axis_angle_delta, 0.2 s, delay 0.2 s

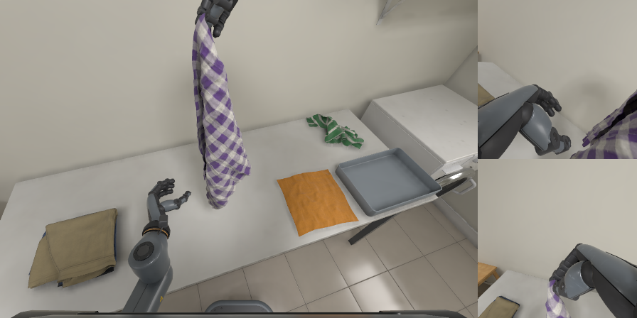R 549 60 1546, -20 62 -76, 95 31 0, 0, tips 14 40 124, 24 48 124, 6 50 126, -13 47 121. L 449 186 1123, 78 -50 -38, -54 -84 -1, 49, tips 17 -14 124, 27 -79 124, 6 -80 124, -16 -80 121. Base. Head 0 52. Camera 125 -1 1684, 62 0 -78, 0 -100 0

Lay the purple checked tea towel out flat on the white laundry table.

right position: 0.1 0.1 0.0; rotation: -0.84 0.53 -0.10 0.1; thumb: 0.7 3.0 -1.4; index: -0.2 -1.7 -0.8; middle: 0.0 -1.2 -0.6; ring: 0.0 0.0 0.0
left position: 0.4 -2.1 0.1; rotation: 0.01 -0.01 1.00 12.7; gripper: 4.7; thumb: 0.0 -0.1 0.0; index: 0.0 0.1 0.0; middle: 0.0 0.1 0.0; ring: 0.0 0.1 0.0
base: 0.0 0.0 0.0
head: -0.1 0.0
